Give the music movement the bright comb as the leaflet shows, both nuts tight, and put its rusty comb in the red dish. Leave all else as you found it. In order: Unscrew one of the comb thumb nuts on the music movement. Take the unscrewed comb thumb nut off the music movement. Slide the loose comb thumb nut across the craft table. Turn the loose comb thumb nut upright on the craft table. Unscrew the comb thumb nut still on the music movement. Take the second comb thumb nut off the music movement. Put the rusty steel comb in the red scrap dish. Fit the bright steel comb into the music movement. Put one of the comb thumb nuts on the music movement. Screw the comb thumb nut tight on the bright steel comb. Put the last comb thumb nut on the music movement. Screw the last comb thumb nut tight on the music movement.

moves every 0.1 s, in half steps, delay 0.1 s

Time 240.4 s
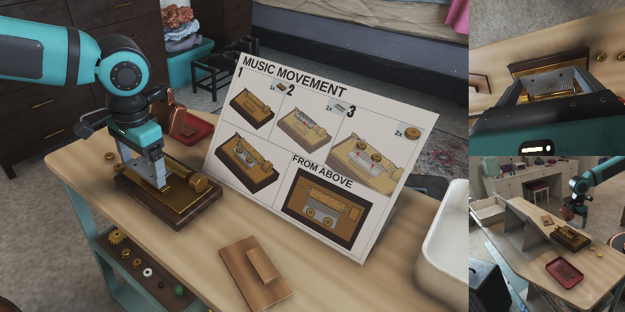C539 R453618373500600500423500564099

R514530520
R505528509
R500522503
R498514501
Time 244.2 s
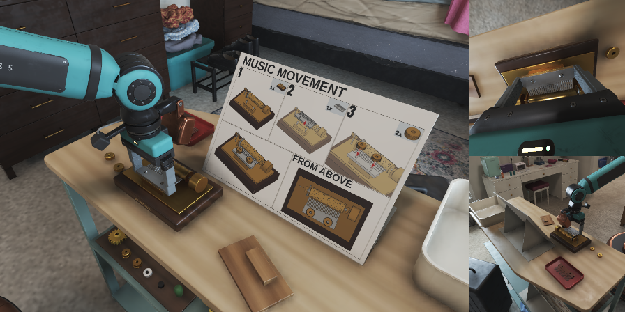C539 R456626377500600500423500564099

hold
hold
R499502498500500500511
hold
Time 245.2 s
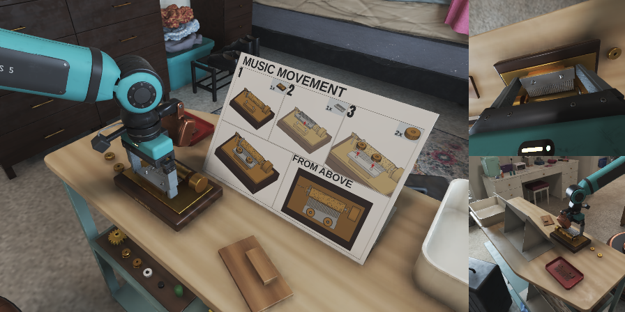C539 R456627377500600500423500564110

R493438504500492500500
R485426510500484500489
R477440519500472500500
R467464526500462500485
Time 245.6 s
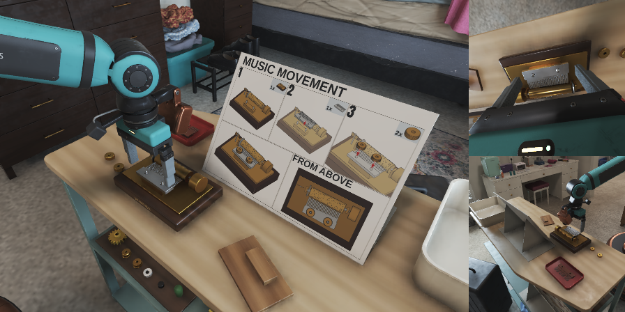C539 R455618378500600500419500559099

R461488531500454500500
R460498533500452500493
R458500535500450500500
R458500533500450500492
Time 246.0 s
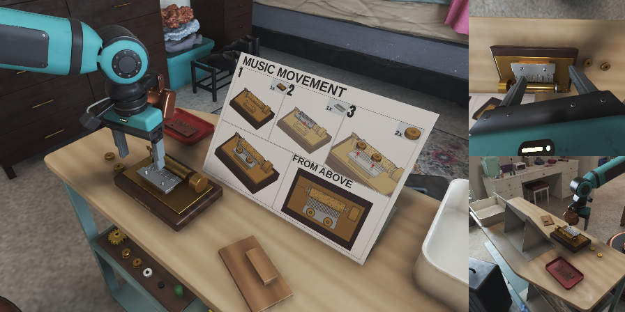C539 R449616382500600500408500540084

R457500534500450500500
R458500534502450499491
R457500535502450500500
R457502534500450500493
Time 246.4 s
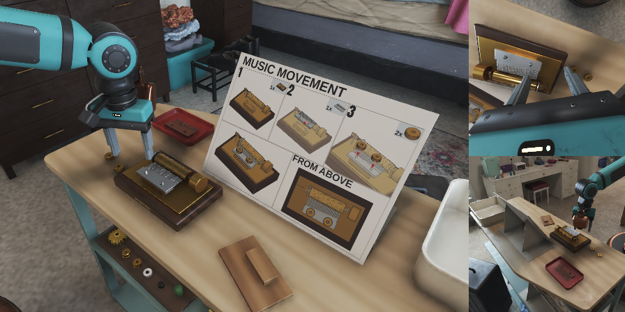C539 R443617388500600500401500513067

R457502534500450500500
R459502533500450500492
R459500532500450500500
R458500534500450500488
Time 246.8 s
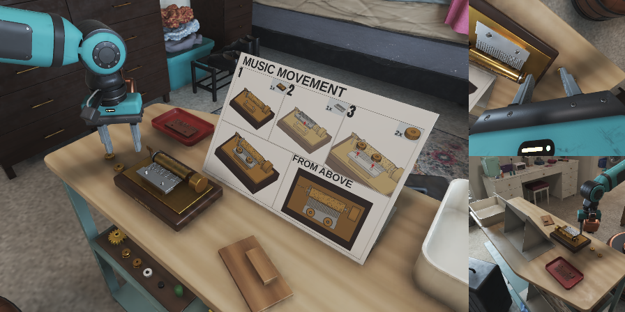C539 R436617394501600500402501483052

R458502533500450502500
R459508533501450502500
R464536528502456501500
R471562525502464501500
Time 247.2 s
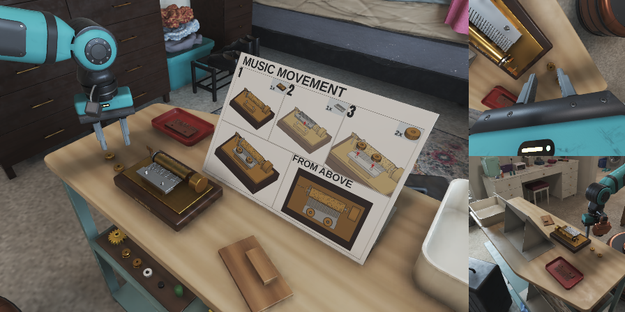C539 R431618398500600500409500460040

R479574516
R489566508500488500500
R495544501
hold
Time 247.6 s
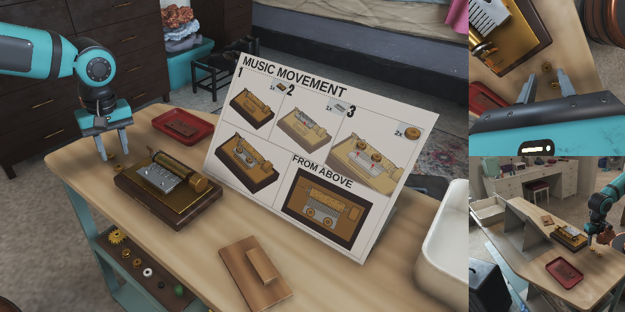C539 R428630401500600500415500448040

hold
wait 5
R501498498
hold
hold
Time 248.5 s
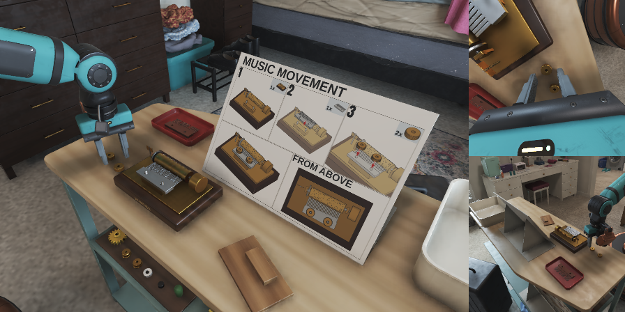C539 R428631401500600500415500448040

hold
R498506499
R498518499
R500528500
R500534500
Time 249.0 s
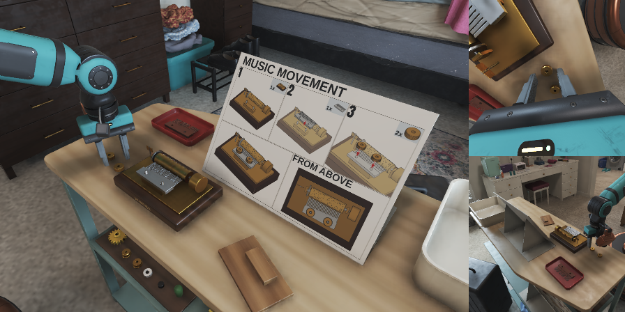C539 R428633401500600500415500448040

R498534499
R498530499
hold
R498508499
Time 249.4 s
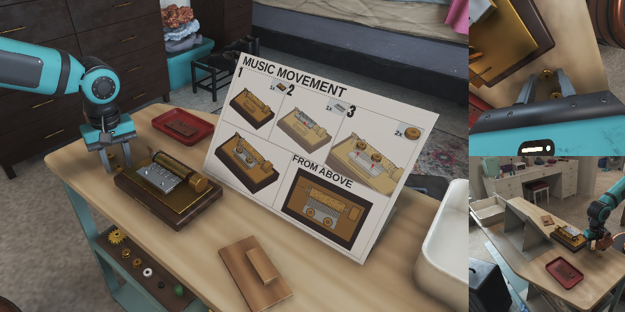C539 R428638401500600500415500448040

hold
R498500499500500500460
hold
hold
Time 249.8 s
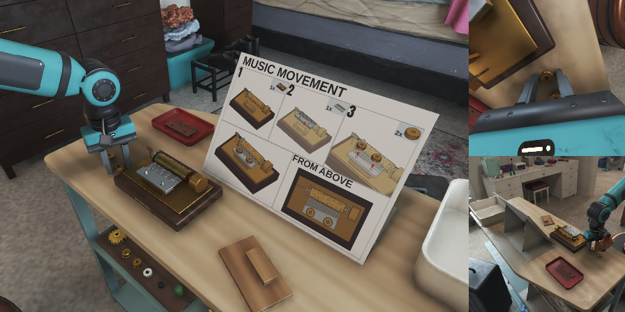C539 R428639401500600500415500448026

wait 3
R498482499
R498462499
R498430499
R502402497
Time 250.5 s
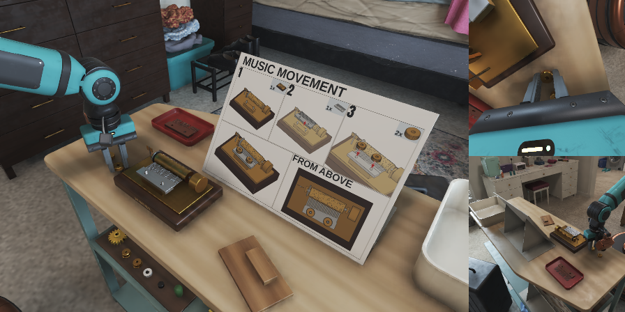C539 R428637401500600500415500448024

R512386488500492500500
R526384476500484500500
R544414459500472500500
R562448445500462500500
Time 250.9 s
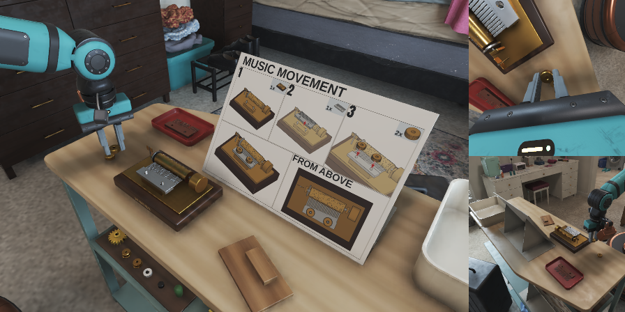C539 R429622400500600500416500445024

R572478436500456500500
R578494431500454500500
R577500432499454499500
R572502436499456499500
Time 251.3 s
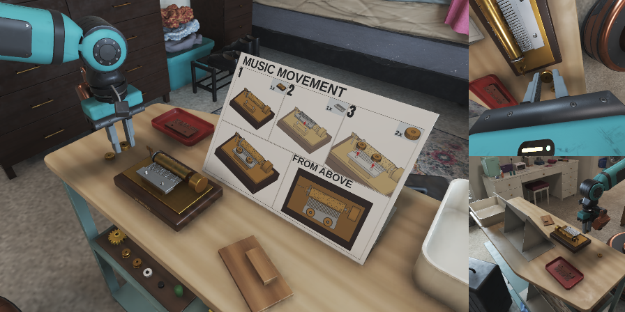C539 R439616391500600501430500428024

R558502448499464498500
R543500460499472498500
R525498476
hold
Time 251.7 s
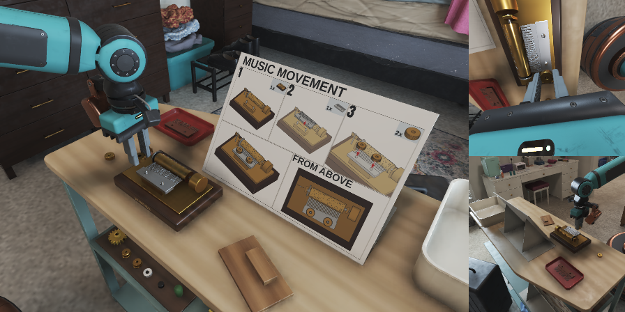C539 R450616382500600501447500415024

hold
hold
hold
R500508500
R500518500
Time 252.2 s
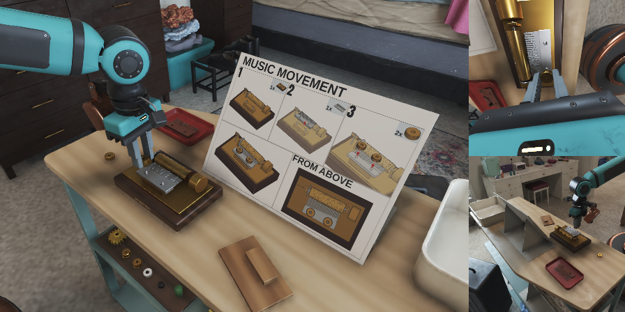C539 R451616381500600500450500414024

R500526500
R499528498
R499524498
R497520499
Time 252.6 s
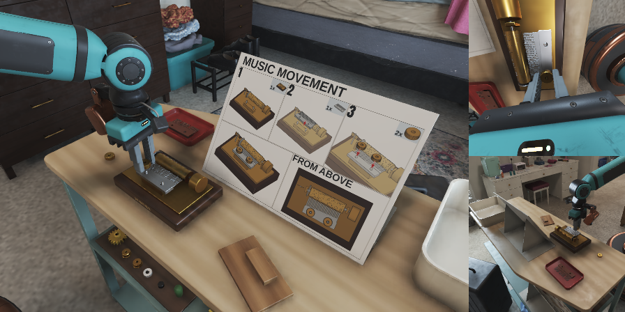C539 R452620381500600500450500414024

R497514499
hold
hold
hold
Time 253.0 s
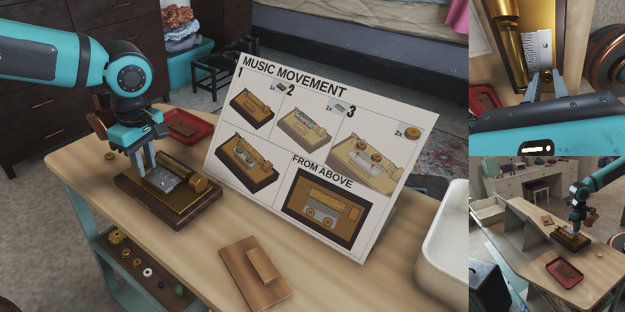C539 R451622381500600500450500414024

R499500498500546500500
R499500498500592500500
R499500498500632500500
R500500500500646500500
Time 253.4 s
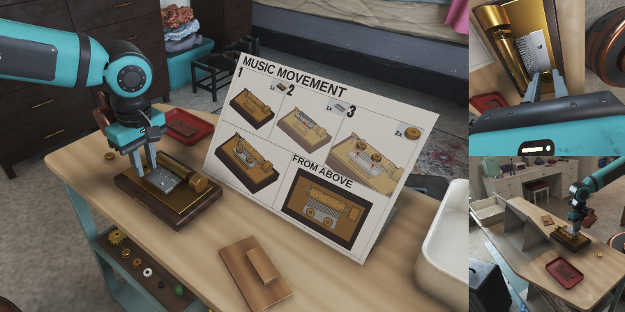C539 R451622381500600500422500437024

R500500500500652500500
R500500500500654500500
R500500500500654500500
R500500500500654500500
